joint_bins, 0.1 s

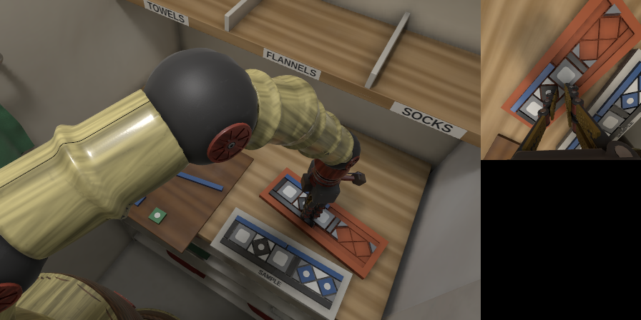R joints 25 37 32 71 0 40 -149, 633 -273 42, -1 1 -100, -83 -56 0, 16. Torso joints 263. Base. Camera 193 -290 845, 49 27 -83, 52 -85 3

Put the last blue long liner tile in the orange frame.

128 128 128 128 128 128 128 51 128 128 128 128
